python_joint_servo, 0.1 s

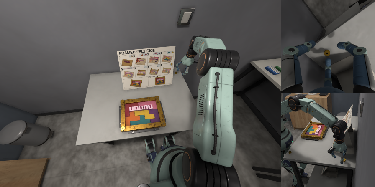R joints 22 51 52 4 66 -136, 597 -250 62, 1 0 -100, -39 92 -1, 64, tips 0 -47 147, 32 19 147, -32 18 146. Torso joints 203. Base. Camera 45 201 656, 52 -7 -85, -14 -99 0
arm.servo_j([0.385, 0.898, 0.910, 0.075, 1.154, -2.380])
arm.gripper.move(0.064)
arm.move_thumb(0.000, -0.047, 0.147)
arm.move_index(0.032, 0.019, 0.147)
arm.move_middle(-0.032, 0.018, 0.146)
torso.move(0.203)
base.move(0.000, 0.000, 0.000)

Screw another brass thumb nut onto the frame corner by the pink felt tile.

arm.servo_j([0.372, 0.908, 0.885, 0.072, 1.168, -2.408])
arm.gripper.move(0.044)
arm.move_thumb(0.000, -0.035, 0.147)
arm.move_index(0.023, 0.014, 0.147)
arm.move_middle(-0.023, 0.013, 0.146)
